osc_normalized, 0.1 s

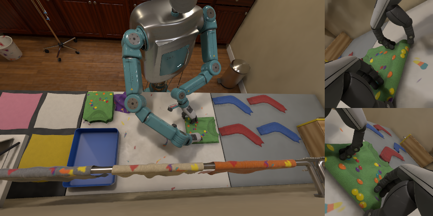R 591 -141 30, 3 8 -100, 34 94 9, 39, tips 15 20 125, 21 73 125, 4 73 125. L 469 -80 31, 8 4 -100, -91 -42 -9, 38, tips 15 -20 124, 21 -73 126, 4 -73 125. Base. Camera 641 -479 905, -34 31 -89, 53 84 9

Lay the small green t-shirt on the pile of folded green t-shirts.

[-0.002, -0.003, -0.018, 0.003, -0.009, -0.001, 0.20, 0.000, 0.000, 0.000, 0.000, 0.000, 0.000, 0.000, 0.000, 0.000, 0.000, 0.000, -0.025, 0.002, -0.005, 0.001, 0.21, 0.000, 0.000, 0.000, 0.000, 0.000, 0.000, 0.000, 0.000, 0.000, 0.000, 0.000, 0.000]
